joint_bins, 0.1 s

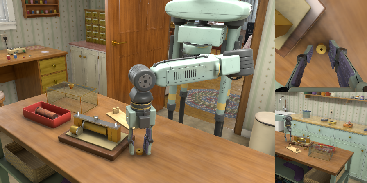R joints -42 106 94 91 -106 -85 -89, 775 -33 865, 0 0 -100, -67 74 0, 39. Torso joints 614. Base. Camera 1394 254 1331, -84 -41 -36, -44 90 2

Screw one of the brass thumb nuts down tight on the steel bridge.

128 128 128 128 128 128 128 84 128 128 128 128
